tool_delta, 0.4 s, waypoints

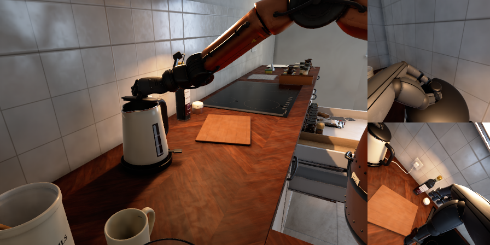R 279 3 866, 0 100 0, -86 0 52, 81, tips 13 -10 103, 18 89 104, 3 90 105, -11 90 102. L -152 173 700, -55 56 62, 81 19 55, 5, tips 14 -26 104, 14 -49 105, 5 -38 53, -9 -36 47. Camera 422, -2 37 93, 100 5 0

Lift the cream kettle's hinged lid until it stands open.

R500500500 L520509493516487528495t498490497i502510497m500500500r500500500
